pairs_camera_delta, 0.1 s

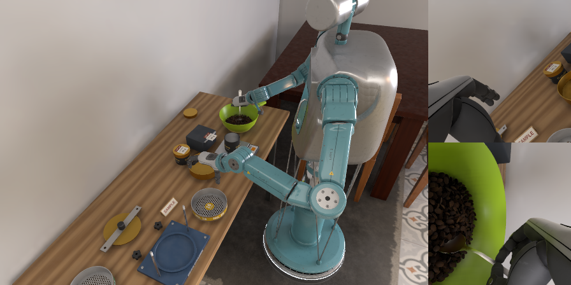R 141 -207 1730, 6 9 99, -100 0 6, 0, tips 17 36 106, 19 53 108, 7 45 65. L -34 111 1144, -19 63 75, 82 53 -23, 96, tips 15 12 123, 21 -106 124, 4 -106 125. Base. Camera 1076, -6 -76 -65

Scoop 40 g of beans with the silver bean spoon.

R: position x=-3 y=+26 z=-19 rotation rx=-7.5 ry=-0.2 rz=+0.9 thumb thumb_x=+0 thumb_y=+3 thumb_z=-1 index index_x=+1 index_y=-4 index_z=-2 middle middle_x=+0 middle_y=+0 middle_z=+0 | L: position x=+0 y=+0 z=+0 | base forward=+0 left=+0 turn_left=+0.0
